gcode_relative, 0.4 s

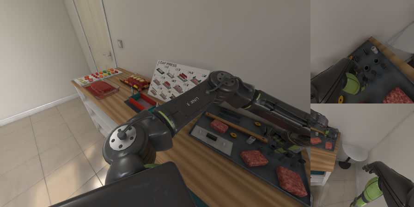R 281 -287 365, 0 0 -100, 100 0 0, 96, tips 15 -12 123, 21 106 124, 4 106 125, -13 107 122, -28 104 102. L 641 135 61, 0 1 -100, -88 -48 -1, 1, tips 15 -34 124, 17 -57 125, 7 -43 68, -10 -40 61, -21 -40 55. Base. Head 71 37. Camera 51 81 498, 26 75 -60, 94 -33 0

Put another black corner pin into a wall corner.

T2 G91 G1 X-2.1 Y3.0 Z30.7 A0.0 B0.0 C0.0 S0.0
T2 M100 (index) 0.0 1.0 0.4
T2 M100 (middle) 0.0 -0.1 -2.9
T2 M100 (ring) 0.1 -0.8 -1.5
T2 M100 (little) -0.2 -1.1 -2.1
